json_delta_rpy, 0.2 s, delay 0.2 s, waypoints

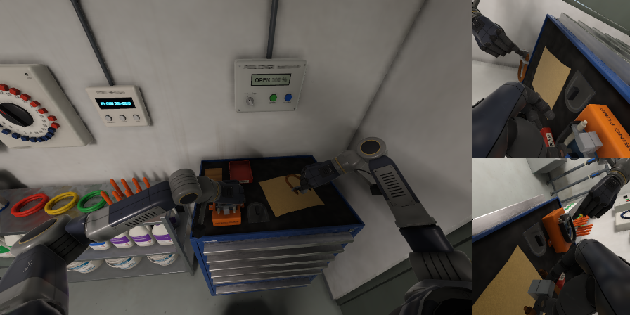R 503 -301 136, 40 11 -91, -26 97 0, 9, tips 15 29 124, 16 60 126, 7 45 62, -10 43 56, -22 42 51. L 472 -19 121, 49 -1 -87, 0 100 -1, 23, tips 15 -20 124, 15 -73 126, 6 -43 74, -10 -40 65, -22 -39 59. Base. Camera 120 -7 597, 79 -6 -62, -8 -100 0

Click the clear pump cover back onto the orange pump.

{"right": {"position": {"x": 0.4, "y": -0.8, "z": -0.1}, "rotation": {"roll": 0.1, "pitch": 0.0, "yaw": 0.0}, "grip": 0.00, "thumb": {"thumb_x": 0.8, "thumb_y": 17.3, "thumb_z": -4.7}, "index": {"index_x": 2.8, "index_y": -18.1, "index_z": -6.8}, "middle": {"middle_x": 0.0, "middle_y": 0.0, "middle_z": -0.1}, "ring": {"ring_x": 0.7, "ring_y": -0.6, "ring_z": -0.1}, "little": {"little_x": 0.7, "little_y": -0.9, "little_z": 0.5}}, "left": {"position": {"x": 17.6, "y": -89.1, "z": -4.9}, "rotation": {"roll": 0.6, "pitch": 4.0, "yaw": 0.0}, "thumb": {"thumb_x": 0.1, "thumb_y": 0.2, "thumb_z": 0.0}, "index": {"index_x": 0.0, "index_y": 0.1, "index_z": 0.0}, "middle": {"middle_x": 0.0, "middle_y": -0.4, "middle_z": -1.2}, "ring": {"ring_x": 0.0, "ring_y": -0.1, "ring_z": 0.2}, "little": {"little_x": 0.6, "little_y": 0.2, "little_z": -0.9}}, "base": {"forward": -0.1, "left": 0.1, "turn_left": 0.0}}
